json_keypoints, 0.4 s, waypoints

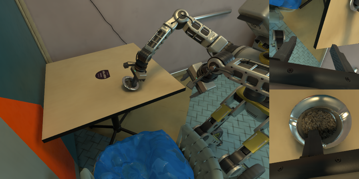R 521 -403 773, 30 -21 -93, -3 -98 21, 0. L 378 -98 905, 3 -54 -84, 1 -84 54, 75. Camera 776 305 1343, -26 -73 -63, -91 40 -8
{"right": {"points": [485.7, -377.9, 884.3, 521.8, -393.1, 770.5, 521.1, -412.7, 774.6]}, "left": {"points": [374.3, -34.0, 1006.4, 378.5, -138.5, 930.7, 377.4, -58.2, 879.6]}}

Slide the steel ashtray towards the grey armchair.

{"right": {"points": [434.1, -340.8, 887.0, 458.3, -347.2, 769.3, 458.0, -367.0, 772.0]}, "left": {"points": [366.9, -29.4, 968.6, 371.3, -142.8, 911.0, 370.3, -81.2, 852.3]}}
